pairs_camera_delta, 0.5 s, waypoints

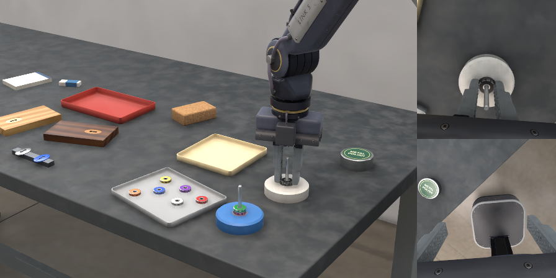R 463 -182 1294, 1 92 39, 96 -12 25, 110. L 141 66 1250, 0 92 39, 96 11 -26, 21. Camera 591, -1 -92 -40

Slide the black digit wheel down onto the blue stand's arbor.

R: position x=+0 y=+0 z=+0 rotation rx=+0.0 ry=+0.0 rz=+0.1 | L: position x=+0 y=-46 z=-20 rotation rx=+0.1 ry=+0.0 rz=+0.0 grip=-20
